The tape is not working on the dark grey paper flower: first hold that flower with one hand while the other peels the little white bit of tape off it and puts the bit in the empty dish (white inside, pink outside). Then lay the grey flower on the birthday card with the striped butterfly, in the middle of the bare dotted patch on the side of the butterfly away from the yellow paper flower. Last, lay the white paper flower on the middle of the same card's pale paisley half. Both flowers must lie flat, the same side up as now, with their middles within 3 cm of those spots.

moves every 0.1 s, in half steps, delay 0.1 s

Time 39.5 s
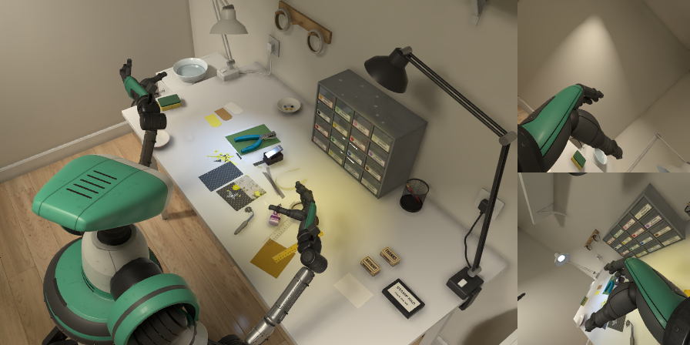C545 R520746476430497571571495570096t515488623i521606624m504606625r487607622l472604602e480790374 L411695569527497596594522475096t515512623i521394624m504394625r487393622l472396602e393782509

hold
Lm500502500
Li498500500m500519499r500511501l500502501
Li496500500m500544485r500542494l502524507
Li495500500m502556462r502564467l506554496
Lm502542456r503552448l507562468
Li498500500m502519468r502524454l504539454
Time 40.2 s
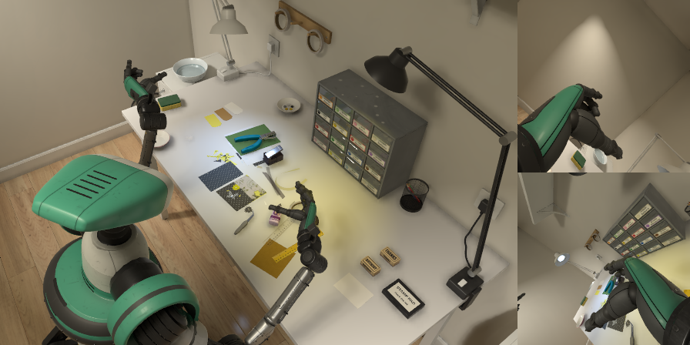C545 R520746476430497571571495570096t515488623i521606624m504606625r487607622l472604602e480790374 L411695569526497596594522475073t515512623i516395624m505452592r489456592l477449599e393782509

Lr501504475l502512462
Lm500502493
Lm500500495r500500498
Rt507504501i500503499m500501500 Lr500500498l500500498
Rt537527501i501509496m500509499r500504499
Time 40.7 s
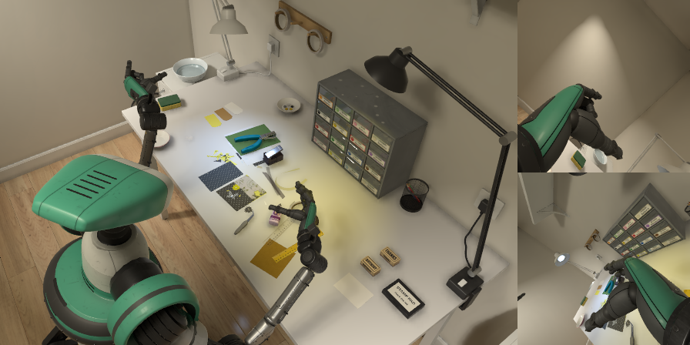C545 R520746476430497571571495570096t516489623i521606624m504606625r487607622l472604602e480790374 L411695569526497596594522475072t515512623i516395624m506456575r490460567l479461561e393782509

Rt558557487i503525486m500522495r499513495l497504497
Rt551582467i505531479m500539482r497528485l494509493
Rt512589453i505530475m500536479r495531480l490516486
Rt487563462l491516485
Rt479533481i501504496m501508493r498509492l494508492
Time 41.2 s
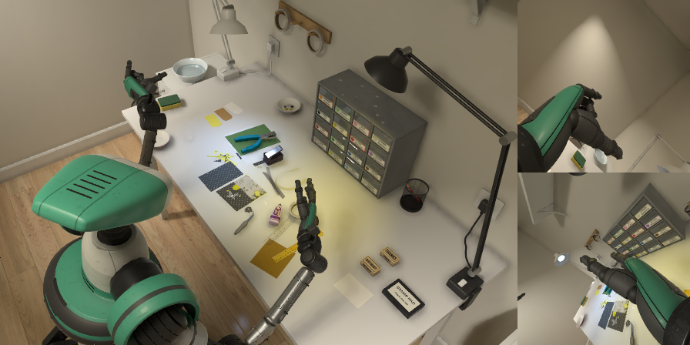C545 R520746476430497571571495570039t571591581i526640601m504650605r483640603l464616593e480790374 L411695569526497596594522475072t515512623i516395624m506456574r490460566l478461560e393782509

Rt489509496i501501498m501499501r500503497l497503497
Rt493498506i501492507m500468519r501489509l499499501
Rt490490513i502481515m500414514r503445521l502475513
Rt483483516i502477516m501394471r506403496l512433505
Rt477482512i502484510m501423444r506411454l516422472
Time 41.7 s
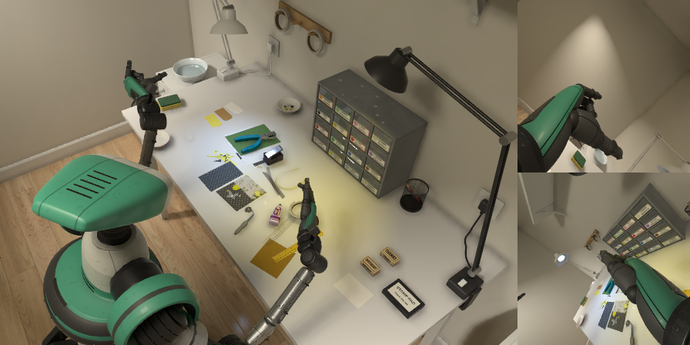C545 R520746476430497571571495570000t550592589i528621617m504568618r487587621l467590605e480790374 L411695569526497596594522475072t515512623i516395624m506456574r490460566l478461560e393782509

Rt482490505i501492503r503449441l512446453
Rt490496499i501498500m500497479
Rt498498499i500499500m500500493r501500488l503501482
Rt500499499m500501495r500501494
Rt500498501r500502497 L504502500499502503500
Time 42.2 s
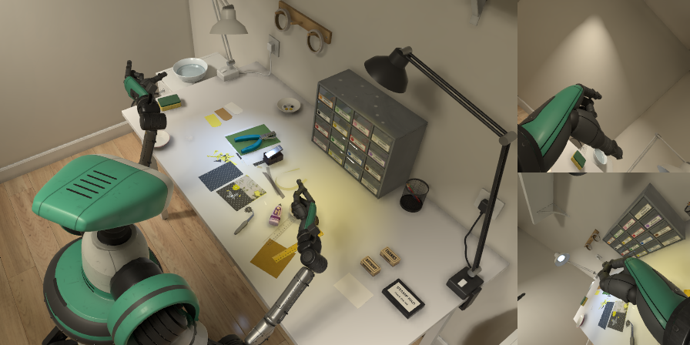C545 R520746476430497571571495570000t533580594i528607624m505539566r490537562l478537556e480790374 L411695569526497596594522475072t515512623i516395624m506456574r490460566l478461560e393782509

Rt500499500i500502498r500500498l500500498 L522510506495506509500
Rt500498500r500500499 L553524514488516518500
Ri501504498l500500499 L592546520478528532500e497502499
L626570519472540548500e494502500
L653596511466552561500e493502498
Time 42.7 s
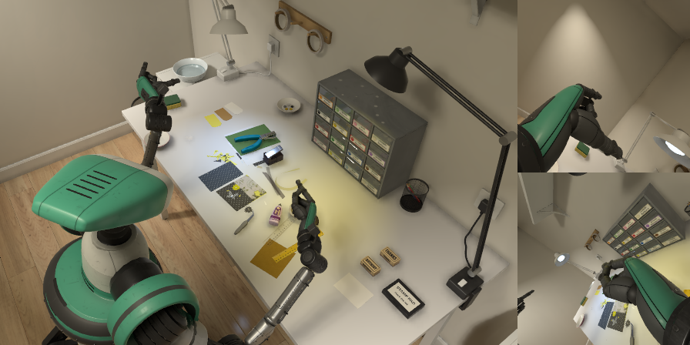C545 R520746476430497571571495570000t533578594i528606624m505540564r490537559l478537554e480790374 L429704572542516589582536455072t515512623i516395624m506456574r490460566l478461560e393783508

L670622495463562570500e494504496
L678646471462570577500e493504494
L674668444463578581500e493506494
L657680419464584583500e493506494
L631686397467588580500e491506495
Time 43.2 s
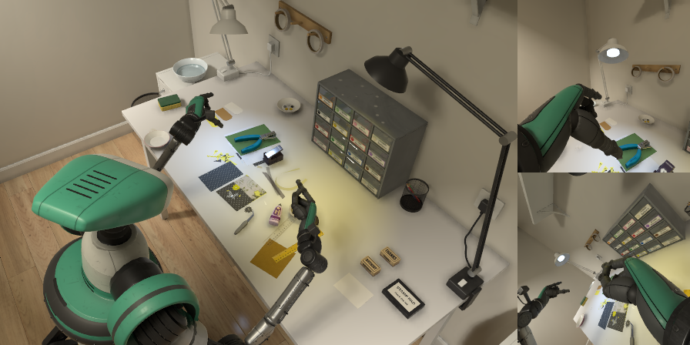C545 R520746476430497571571496570000t533578594i529606624m505540564r490537559l478537554e480790374 L472744562552573544509547412072t515512623i516394624m506456574r490460566l478461560e392784507

L601678381470588570500e491506495
L573664374470586561500e491506495
L547642378473578551500e493504494
L526616391478568541500e494504496
L512590409482556531500e494504496
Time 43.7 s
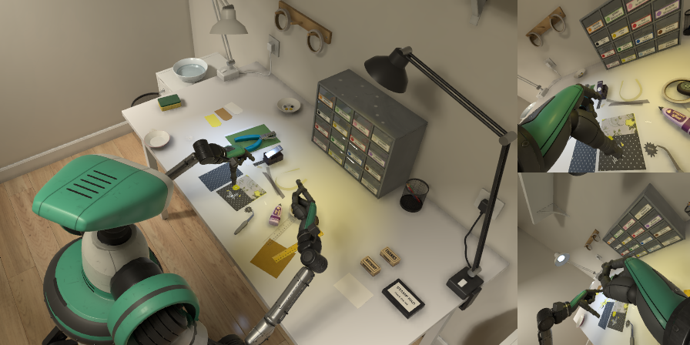C545 R520746476430497571571495570000t533578594i529606624m505540564r490537559l478537554e480790374 L488781533524597500438515423072t515512623i516394624m506456574r490460566l478461560e390785506

L502562435487540520500e495502498
L501534463489524511500
L498514484
L499502496498502501500
L500500500
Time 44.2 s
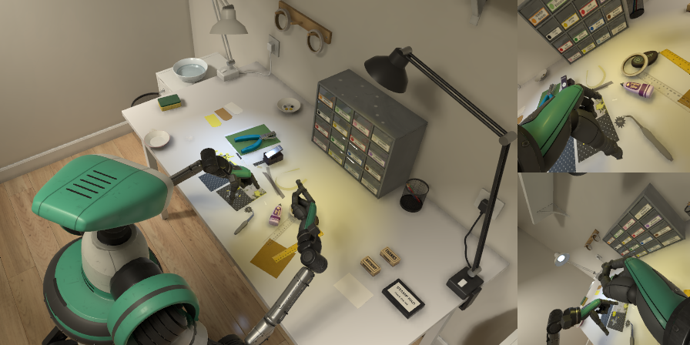C545 R520746476430497571571495570000t533578594i529606624m505540564r490537559l478537554e480789374 L488793521509599487419500441072t515512623i516394624m506456574r490460566l478461560e389786505

hold
hold
L500524500t500495501i499505501
L499550498t500489501i499511501
L497564499t500489501i500511501
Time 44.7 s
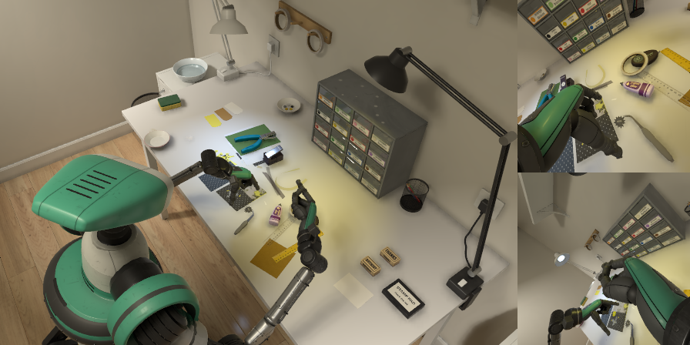C545 R520746476430497571571495570000t533578594i529606624m505540564r490537559l478537554e480790374 L488797521509599487420500441064t515507624i515400625m506456574r490460566l478461560e388787504

L498556501t500489500i500512497
L500536500t500490495i500513488
Lt500488488i501514483
Lt500488483i501511486
Lt501491486i501503493
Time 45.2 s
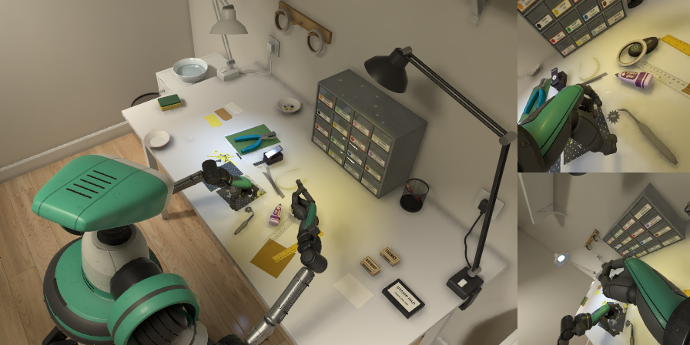C545 R520746476430497571571495570000t533578594i529606624m505540564r490537559l478537554e480790374 L488805521509599487420500440034t516488614i516422609m506456574r490460566l478461560e385788502

Li500503498
Lt500498499i500501500
L500500500t500496500i501507499m500500499r500499499l501500499
L504508500t500496500i500503500m501500500r500499500l501500500
L509518501500498500500t500491498i501508498m500500499r500500499l500500499
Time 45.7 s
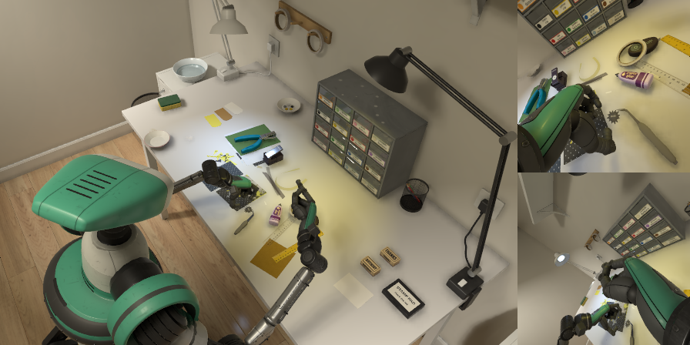C545 R520746476430497571571495570000t533578594i529606624m505540564r490537559l478537554e480790374 L489806521509599487420500440023t516481607i517428607m506456574r490460566l479461560e385788502

L513528499500496500500t500500499i500499500m500500501r500500501l500501500
L515532500500496500500t500499499i500503499m499500500r500501500l500500499
L511528500500496500500t500502500i499497501m500500501r500500501l501500500
L504520500500496500500
L500518500l500500501
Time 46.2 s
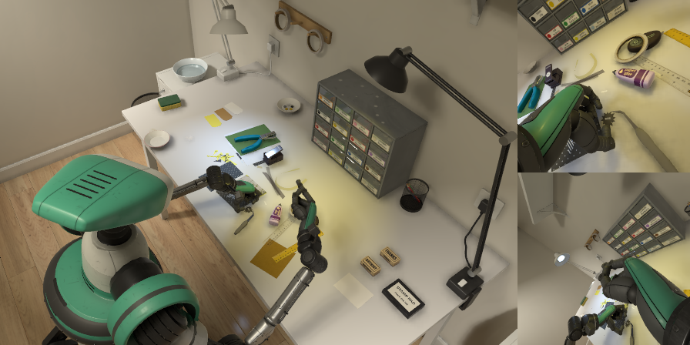C545 R520746476430497571571496570000t533578594i529606624m505540564r490537559l478537554e480790374 L491813521509599487422500438021t516478606i517428607m506456575r490460566l479461559e387790500

L500516500
L499516498
L499512498
L500508500
hold
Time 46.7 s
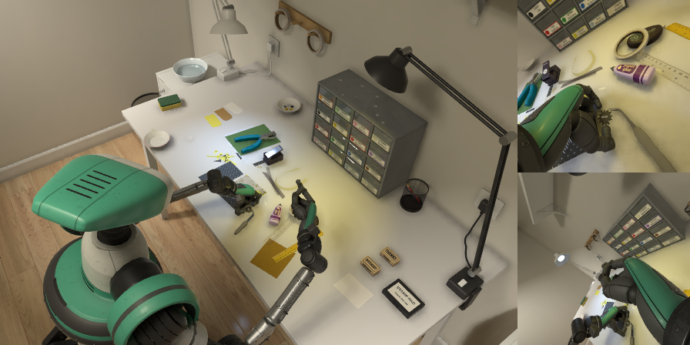C545 R520746476430497571571495570000t533578594i529606624m505540564r490537559l478537554e480789374 L491815521510599488422500438021t516478606i517428607m506456575r490460566l479461560e386790499

Lt501501501
Li500499501
hold
Lt501496501i500504501
L497504499
Lt501495500
L500504500i501505500
L500504500
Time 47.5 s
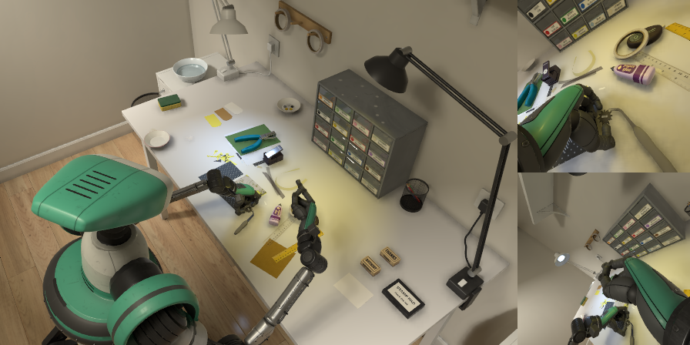C545 R520746476430497571571495570000t533578594i529606624m505540564r490537559l478537554e480790374 L491815521510599488422500438017t517475606i517431608m506456575r490460566l479461560e386790499

L500504500500500500500t499501500i500501500m500500499r500500499l500500499
Lt500499500i500503499m500500497r500500497l500500498
Lt500497499i500504498l501500497
Lm500500497r500500497
Lt500496499i500504499m500500497r500500497l501499497
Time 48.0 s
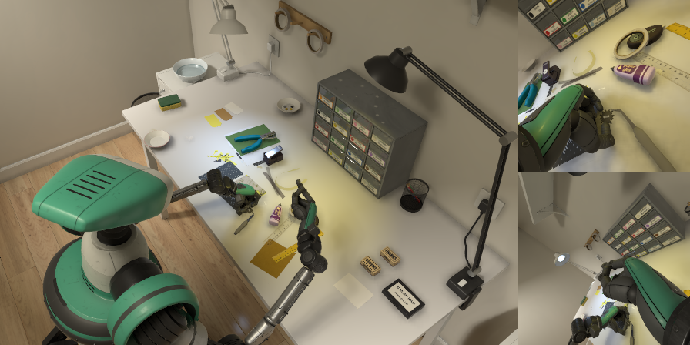C545 R520746476430497571571495570000t533578594i529606624m505540564r490537559l478537554e480790374 L491815521510599488422500438013t517473606i518435607m506456572r490460564l479461558e386790499

Li501505499m500500497r500500497
Lm500500497r500500497l500500498
Lm500500497r500500497l500500498
hold
Lt500497499m500500497r500499498l500499498
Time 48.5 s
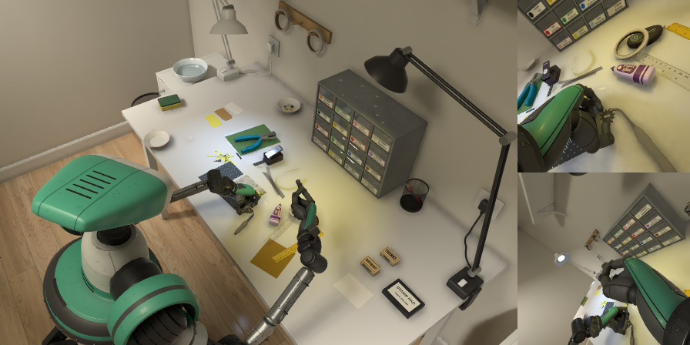C545 R520746476430497571571495570000t533578594i529606624m505540564r490537559l478537554e480790374 L491815521510599488422500437012t517472606i518435607m506456567r490460560l479460554e386790499

hold
hold
Lm500499498r499499499l500499499
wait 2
L500496500
L500490500
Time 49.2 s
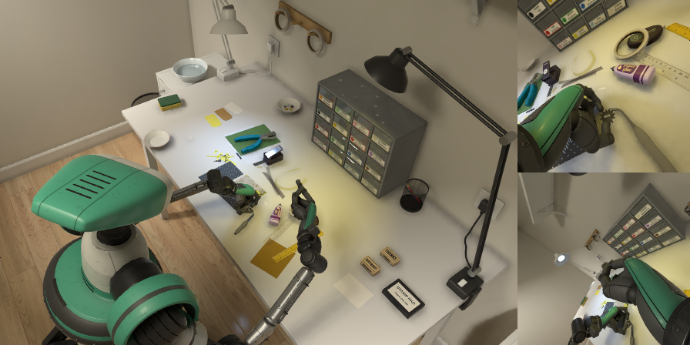C545 R520746476430497571571495570000t533578594i529606624m505540564r490537559l478537554e480790374 L491815521510599488422500438012t518472606i518435608m506455563r490458557l478459552e386790499

L500484500r500499499
L500482500t499499499i500503499m500500501r500499500
L499486498m500501503r500500501l501501501
Lr500500502l501501502
Lm500501503r500501502
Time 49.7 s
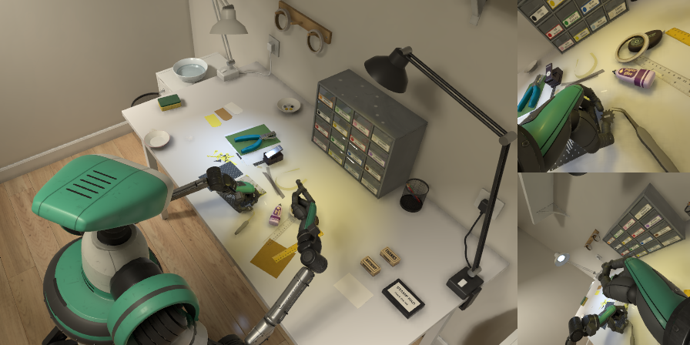C545 R520746476430497571571495570000t533578594i529606624m505540564r490537559l478537554e480790374 L491812521510599488422500438012t517472607i517435608m506456566r490458558l479459553e387790500

hold
hold
hold
L498484501
L494470500500502500500
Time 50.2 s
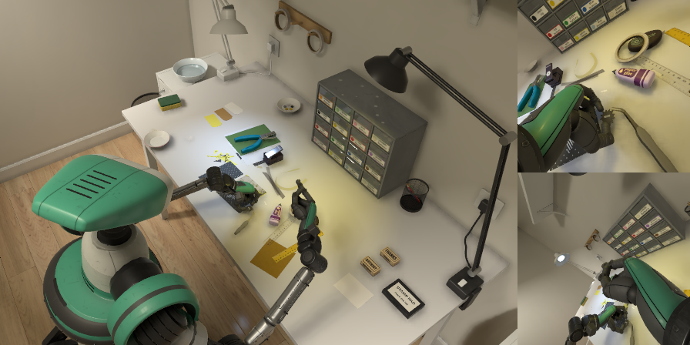C545 R520746476430497571571495570000t533578594i529606624m505540564r490537559l478537554e480790374 L491811521510599488422500438011t517472607i517435608m506456567r490459559l479460554e387790500

L487460501502518499500
R497500499 L481462501501536497500
R487504499499500498500 L473466502503550497500
R476512499498498494500 L468472502502556495500
R464520497496496480500 L464478501504560494500
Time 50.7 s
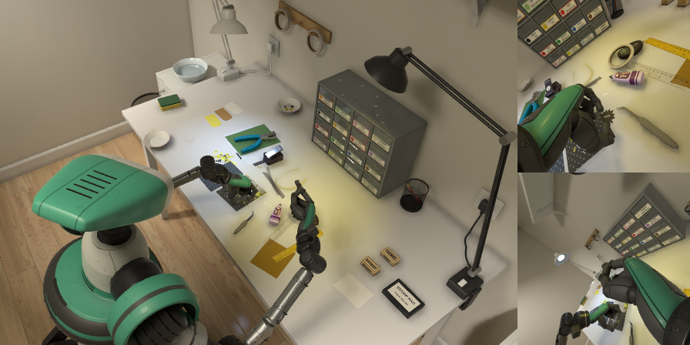C545 R517747476430499571571495570000t533578594i529606624m505540564r490537559l478537554e479790373 L486803521508599487407503465011t517472607i517435608m506456567r490459559l479460554e381785506

R455528496493492466500 L461482500504560494500t500498499i501504499
R448536495491488454500 L459488499506560498500i501505498m500499499r500499499
R444544494491488450500 L459492499504560499500m500499498l500500499
R440550496491488450500 L457498500503560501500t500496498i501506498
R438554496489488451500 L457502500501560504500
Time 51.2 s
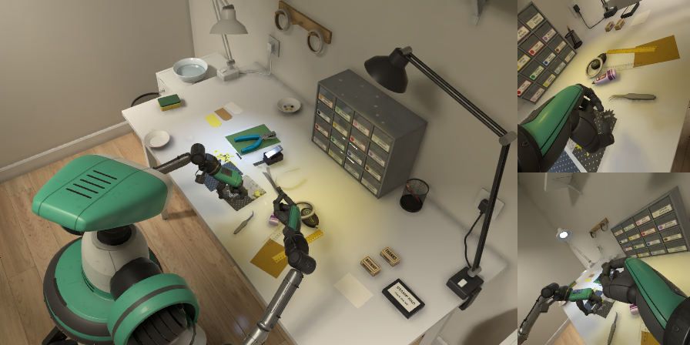C545 R504758475430530564559475577000t533578594i529606624m505540564r490537559l478537554e477791367 L476800521504599489402506516012t517472607i518435608m506455566r490458559l478459553e373779513

R438556496489488451500 L460508501502560506500
R440560496489488451500 L461512500500562506500
R440560496489488451500 L463516499497560508500
R440560496491488450500 L466520501497560510500t500497499i501505498
R443560497491488450500 L472524500497558508500
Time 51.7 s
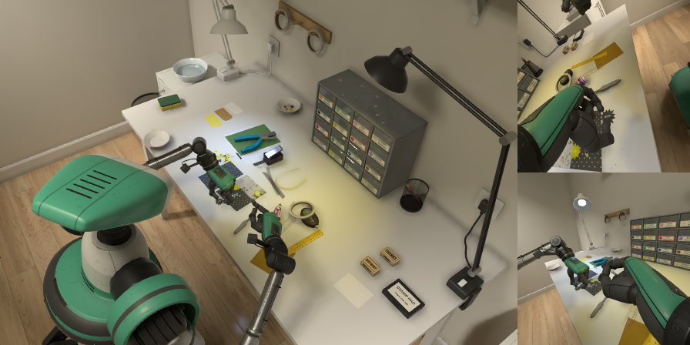C545 R490775473445564554537461584000t533578594i529606624m505540564r490537559l478537554e475792359 L466803521493599490423501564012t517472607i518435608m506455565r490458559l478460553e376774518

R445560496489488451500 L477528501496554506500t500498498i501504498
R447556497489488451500 L480530499498542505500t500498499i500503499m500501501l500500501
R449554496489486451500 L485534500499528503500m500501502r500500501
R456548498491488450500 L491530499501514502500
R463540498490488452500 L496526500
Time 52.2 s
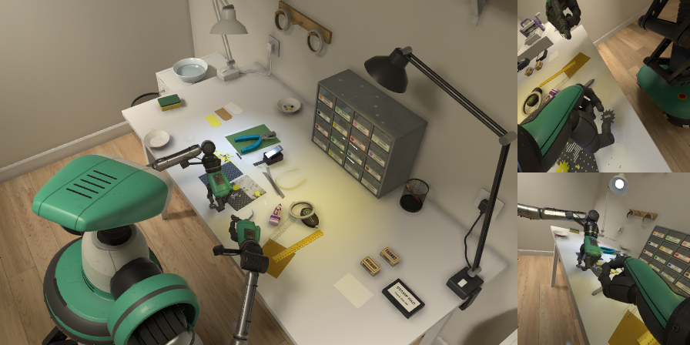C545 R478790472474587542510459591000t533578594i529606624m505540564r490537559l478537554e473792354 L461811521487599492447500585011t518472607i517435608m506456567r490458559l478460554e381774518

R471530498493490460500 L499520498
R480520499494492468500 L500516500
R487516499497496482500 L500510500
R491514499497498493500 L500506500
R493510498
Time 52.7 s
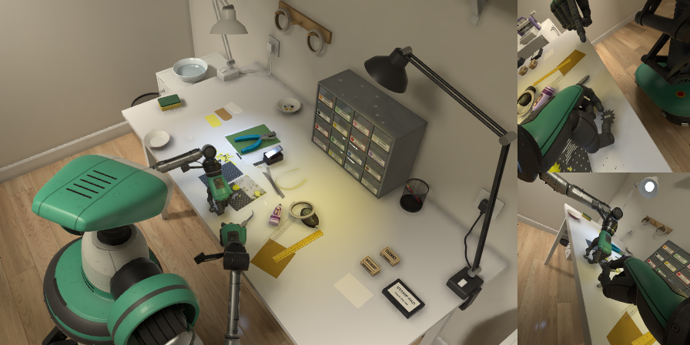C545 R474796472493593537496462593000t533578594i529606624m505540564r490537559l478537554e473792354 L461815521487599492447500585011t518472607i517435608m506456567r490458560l478460554e381775518

hold
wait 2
Lt500499499i501502499m500500501r500501501l501500501
Lt499505501i499495501m500500503r500500502l501501502
Lt498512502i498487502m500500506r500500502l501501503
Li497484502m500500506r500500502l500501503
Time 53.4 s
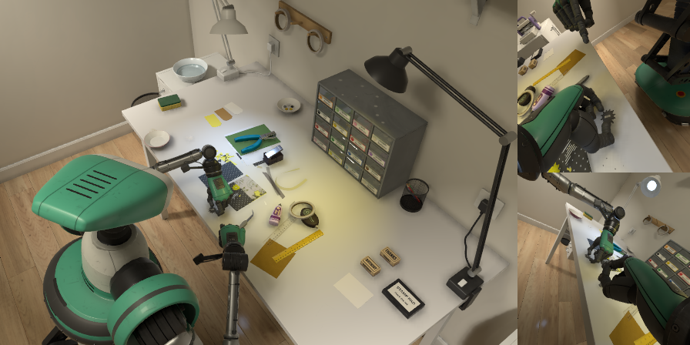C545 R473797472493593537495463593000t533578594i529606624m505540564r490537559l478537554e473792354 L461815521487599492447500585014t517474607i517434608m506457569r490458561l479460555e381775518

Lt498511502i498485502r500500502l500501503
Lt498509501i498489501r500500502l500500502
Lt499508501i499492501r500500502l500500502
Li499494501r500500502
hold
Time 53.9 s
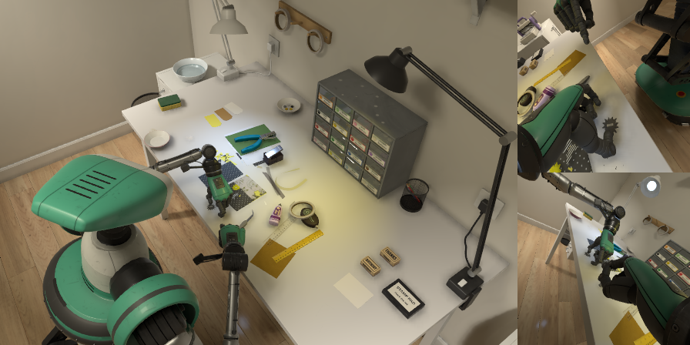C545 R473797472493593537495463593000t533578594i529606624m505540564r490537559l478537554e473792354 L461814521487599492447500585036t515488609i515418610m506456574r490458564l478461559e381775518

Lr500501501
R501500502 Li500498501
Lt500501501i500499502r500501501
Lt500500501i500500502
hold
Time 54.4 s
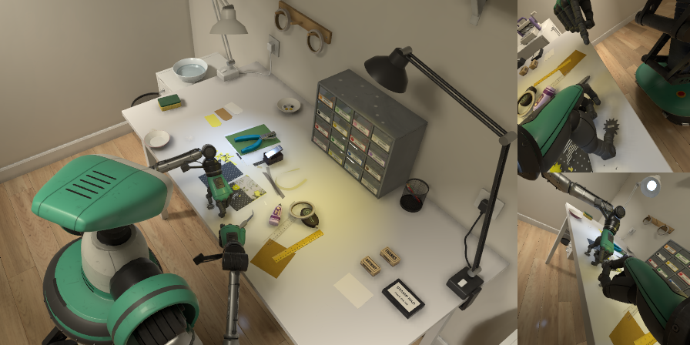C545 R473797472493593537495463593000t533578594i529606624m505540564r490537559l478537554e473792354 L461814521487599492447500585038t515489609i515417610m506456574r490460566l478461559e381775518

Lt501499501i500501501
hold
Lt501498500i500502501
hold
L497504499
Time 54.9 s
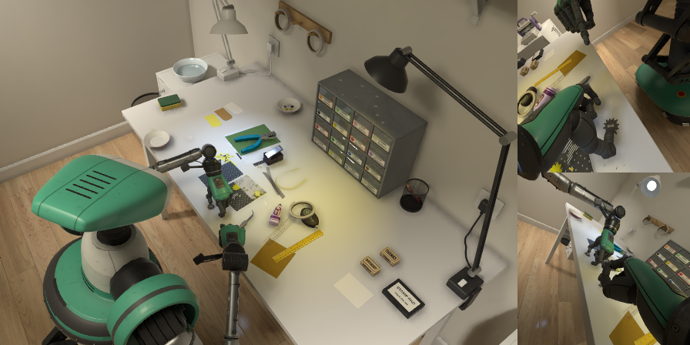C545 R473797472493593537495463593000t533578594i529606624m505540564r490537559l478537554e473792354 L461814521487599492447500585036t516488610i515417611m506456574r490460566l478461560e381775518

L498500501t500499500i500503500
L499490503t499499500
L503476503i500503500
L506466504i500501500
L509468505i500500499
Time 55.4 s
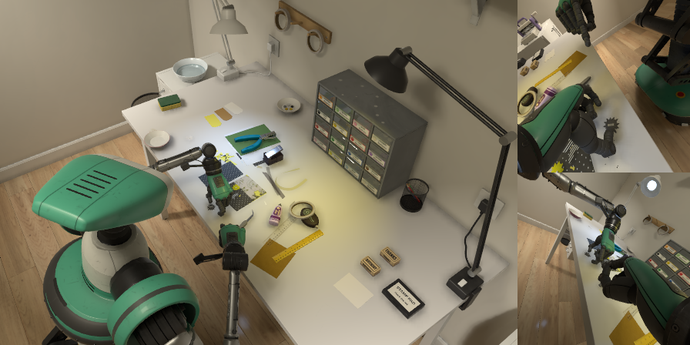C545 R473797472493593537495463593000t533578594i529606624m505540564r490537559l478537554e473792354 L461811522487599492447500585033t515486610i515421611m506456574r490460566l478461560e382774519

L508480503
L505490502
Li500499500
hold
hold
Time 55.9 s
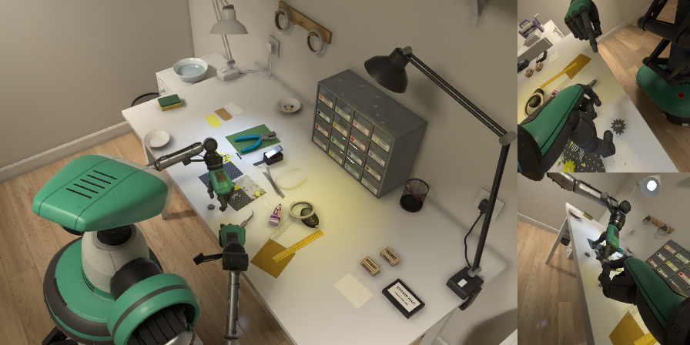C545 R473797472493593537495463593000t533578594i529606624m505540564r490537559l478537554e473792354 L462808522487599492447500585033t515486610i515420610m506456574r490460566l478461560e383773519

R497490508 L498494501500490500500t501496497i501505498
R492480518502500499500 L494488502500478500500i501505497
R486476536507500497500 L491488504502460499500t501496498
R480482547511500496500 L490490506504446499500t501497499i501503499
R476498553512498497500 L488492507504438499500t500499499i500501500
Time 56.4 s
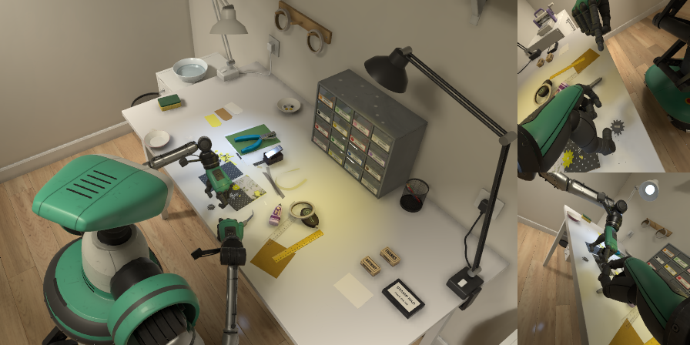C545 R471793478494591541495459591000t533578594i529606624m505540564r490537559l478537554e472793360 L461806523489599490428499569026t516482607i516425607m506456574r490460566l478461560e375773518

R476518553508498499500 L486494508503436497500t500497499i500503499m500500498r500500499l501500499e430506480
R480534553502498499500 L486498508503436497500t501496500i500503500m500499500r500501500l501500500e432508475
R482542552494500502500 L484500508504436499500t500499500i500502500m500500499r500500499
R486544553490500502500 L486502508504438499500i500501501m500500501r500500501
R488544552490500502500e501498551 L485504506504438499500i500501500
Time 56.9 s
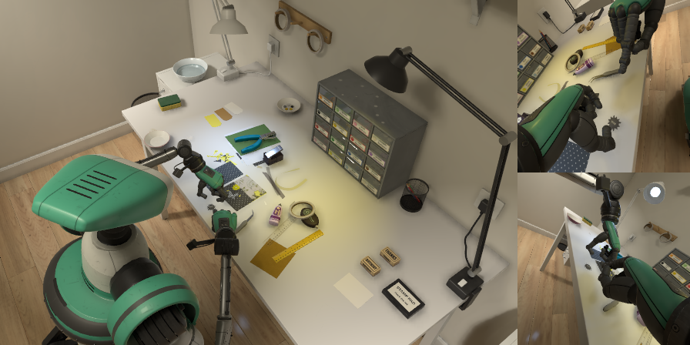C545 R466801492493591540494460591000t533578594i529606624m505540564r490537559l478537554e469795372 L458805525497599489402499520022t516479606i517428607m506456574r490460566l479461559e359774513

R492540550494500500500e517490543 L489504504502440499500t500498499i500503499m500500499r500500499l500500499
R496536545e524486534 L491506504502446499500t501499500i500501500m500500501r499500500l500500501
R498526533e521486522 L494508502502462499500t500498500i500502500m500500499r500500499l500500499
R499516520e516490513 L496510500502478499500t501499501i500499501m500500501r500500501l500500501
R499506509 L498504501502490499500t500499500
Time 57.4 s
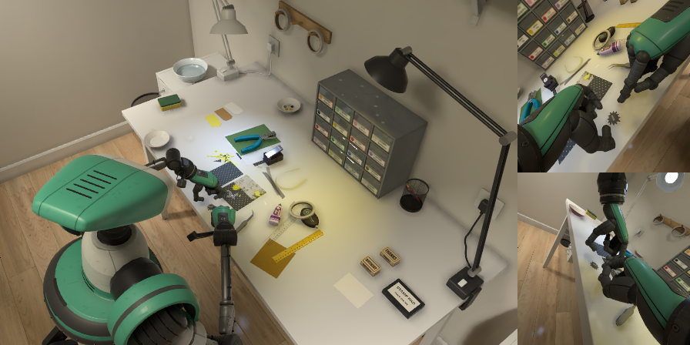C545 R465809502493593537494463593000t533578594i529606624m505540564r490537559l478537554e474792380 L456807526502599490402500481019t516478606i517430607m506456574r490460566l479461559e351776506

hold
hold
hold
R497506508 L500506500t501495500i501505500
R493512516 L498512501t501490500
R489516521 L498518501499500503500i501505500
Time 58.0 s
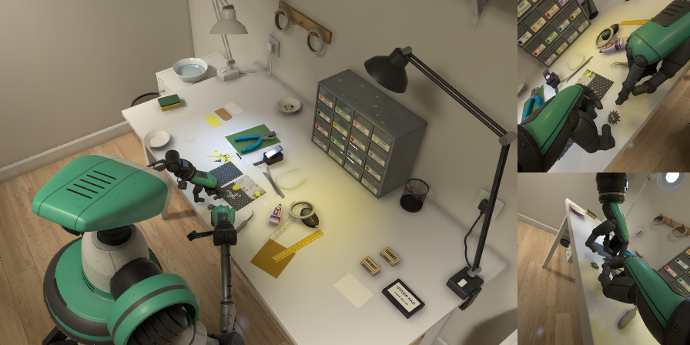C545 R464811504492593537494462592000t533578594i529606624m505540564r490537559l478537554e473792381 L456808526503599490402501480014t517473606i518433608m506456574r490460566l479461560e351777506

R491518521 L499520503t500499500i500505500
R493518516500498500500 L499518503t500502500i500505500
R495516510 L498514501t500502500
Lt500498500
Lt500498500
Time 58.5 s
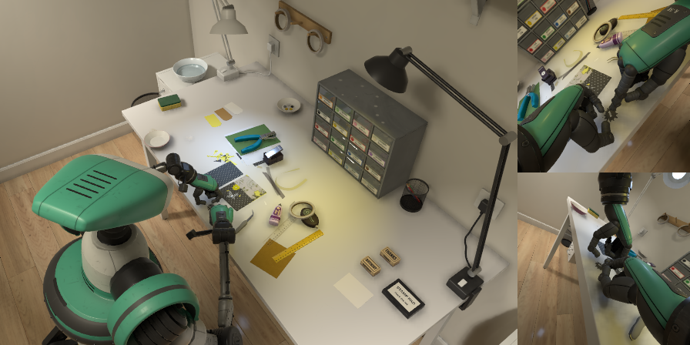C545 R463815508492593537493463593000t533578594i529606624m505540564r490537559l478537554e472792384 L455812527502599490402499480008t518470606i518438608m506456574r490460566l479461560e351778505

Lt500498499i500503499m500500499r500500499l500500499
Lt500499500i500501500m500501500
Li500502499m500501500
R500504500502500499500 Lt500499500i500499500m500500501
R498510501506500500500 Lt500499500r500500501l500500501
R497514499509500501500
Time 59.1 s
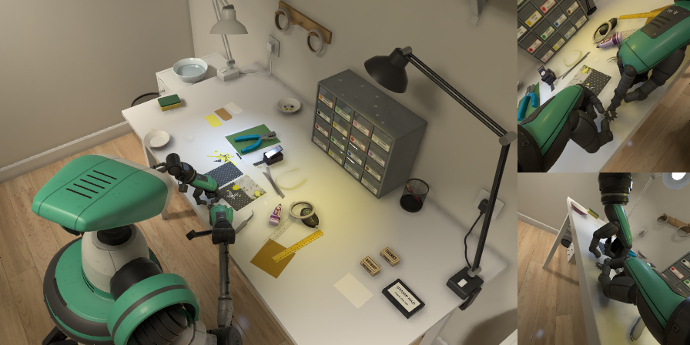C545 R463815508492592539493461592000t533578594i529606624m505540564r490537559l478537554e472793383 L455812527502599490402499480004t518468606i518439607m506457574r490460566l478461559e351777505

R497514499
R500510500
R501508502 Ll501500500
R500506500i500503498
Ri500503498
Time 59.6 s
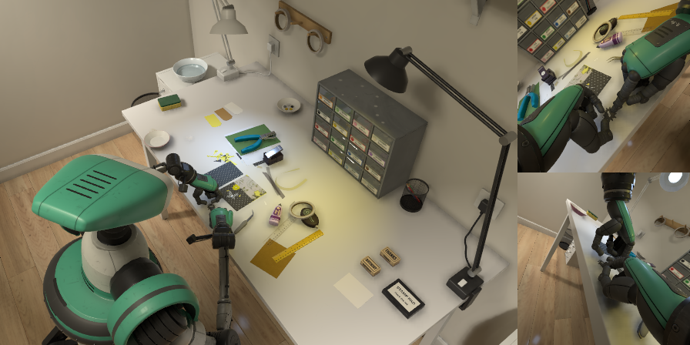C545 R462818508492591541494458591000t533578594i529607624m505540564r490537559l478537554e471793382 L455812527502599490402499480004t518467606i518439608m506457575r490460566l479461560e351777505

Ri500503497
R500502500i500503497
Ri500502497
Ri500502497
R500502500i500500499
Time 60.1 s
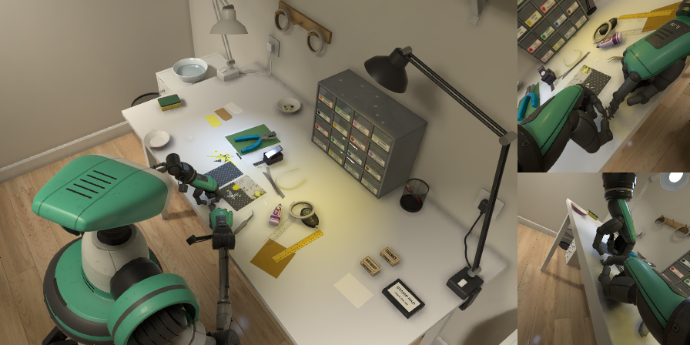C545 R462818508492591541494458591000t533578594i529610620m505540564r490537559l478537554e471793382 L455812527502599490402499480004t518467606i518439608m506457575r490460566l479461560e351777505

R500504500i500499501
hold
Rt499500501
hold
R500502500i500499501
hold
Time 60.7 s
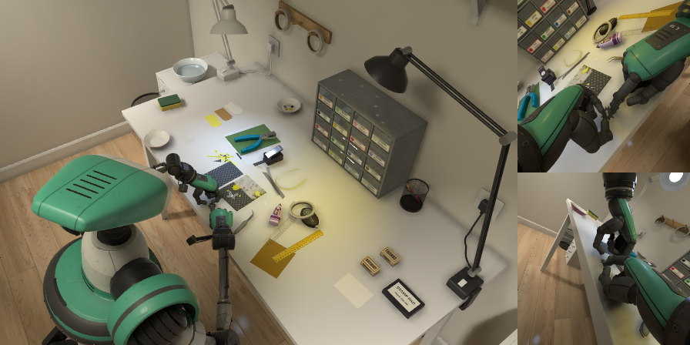C545 R462819508492591541494458591000t533578594i529611621m505540564r490537559l478537554e471793382 L455812527502599490402499480004t518467606i518439608m506457575r490460566l479461560e351777505

hold
Rt500499501i500498501
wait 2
R500498500 L501500502500504500500
R500492500 L501500504500508500500
R500488504500504500500t500499501 L505500507500510500500
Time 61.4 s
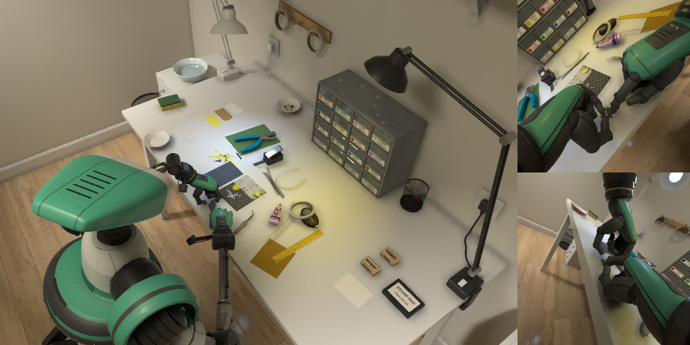C545 R462818508492591541494458591000t533578595i529610621m505540564r490537559l478537554e471793382 L455812527501599490402499481004t518467606i518439608m506457575r490460566l479461560e351777505

R498488507502506499500 L505498507500510500500
R497492510504508500500t500500499i500500499 L502498506500510500500
R498496512504506500500i500501499 L502500506499508498500
L501500504499506498500
R500498504500502500500i500501500
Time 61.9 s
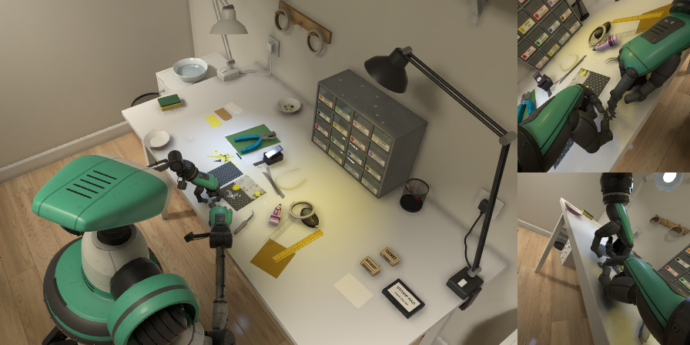C545 R462817510494590543498456590000t532578594i529609621m505540564r490537559l478537554e468794383 L456812529501599489401500489004t518467606i518439608m506457575r490460566l479461560e353776507

R500500500
hold
hold
R499496496494504500500
R498494494487508499500
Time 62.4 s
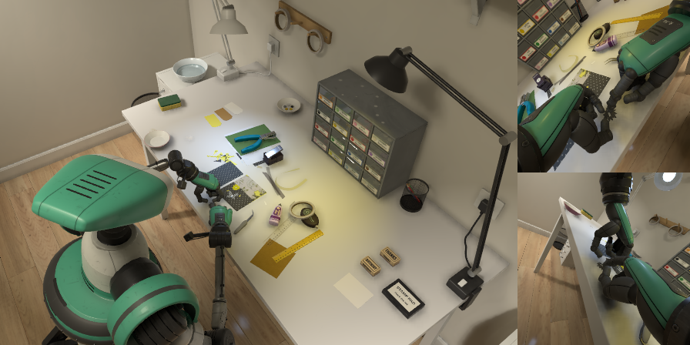C545 R462817510494590543499457590000t532578594i529610621m505540564r490537559l478537554e467794384 L456812529501599489400500490004t518467606i518439608m506457575r490460566l479461560e353776507

R497498497489506500500
R497504499
R500510500
R500508500
hold
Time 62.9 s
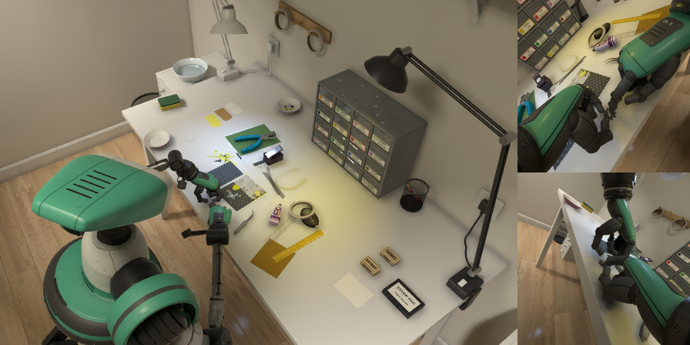C545 R462818509495592538502462593000t532578594i529610621m505540564r490537559l478537554e465795385 L456812529501599489400500490004t518467606i518439608m506457575r490460566l479461560e353776507

hold
hold
L505500496
Ri500498501 L510502494501502502500
L510504494
L509506496500502500500
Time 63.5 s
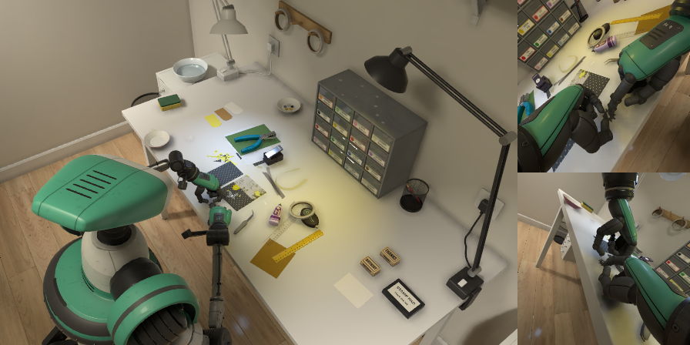C545 R462818509495592538502462592000t532578594i529611621m505540564r490537559l478537554e465795385 L458812528500599490400499491004t518467606i518439608m506457575r490460566l479461560e354777508

L503508497
L501510497
L500508500
R500502500i500497501 L500508500
L500508500
